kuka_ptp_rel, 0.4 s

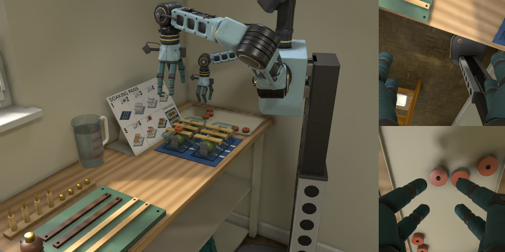R joints 61 73 -74 80 -96 77 -69, 462 -485 121, -1 0 -100, -26 -97 0, 33, tips 19 -25 131, 19 25 131, -19 25 131, -19 -24 131. L joints -4 125 26 104 129 -99 117, 385 339 465, 0 0 -100, 0 -100 0, 112, tips 19 66 131, 19 -66 131, -19 -66 131, -19 66 131. Torso joints 829. Base. Camera 33 1412 824, 24 -88 -41, -97 -26 -2

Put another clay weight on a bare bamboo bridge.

R: PTP_REL {A1 -3.38, A2 -4.36, A3 0.31, A4 -19.43, A5 3.25, A6 -4.57, A7 -15.85}
R: GRIP(33.3)
L: PTP_REL {A1 -0.09, A2 0.04, A3 0.01, A4 -0.08, A5 0.00, A6 0.03, A7 -0.05}
